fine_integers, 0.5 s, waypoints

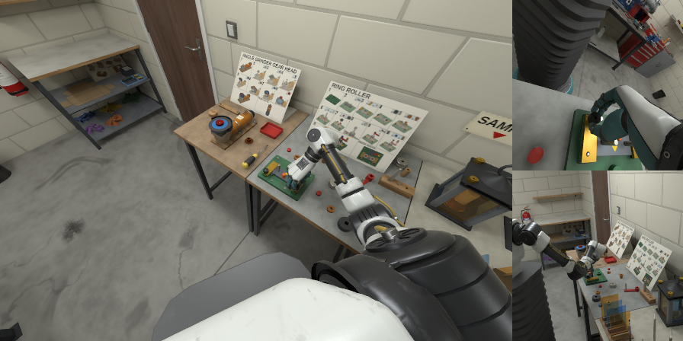R 382 -346 63, -1 -2 -100, -17 98 -1, 18, tips 15 31 124, 24 64 126, 7 64 125, -10 43 56, -22 41 51. Base. Head -22 52. Camera 61 -34 701, 57 -23 -79, -38 -93 0
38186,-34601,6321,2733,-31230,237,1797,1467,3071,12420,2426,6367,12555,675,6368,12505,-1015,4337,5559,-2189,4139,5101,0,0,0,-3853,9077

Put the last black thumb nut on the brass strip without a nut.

38175,-34629,5351,2727,-31235,261,297,1694,4529,11968,2227,5472,12257,576,5637,12217,-1028,4368,5528,-2125,4069,5123,0,1,-1,-3848,9077
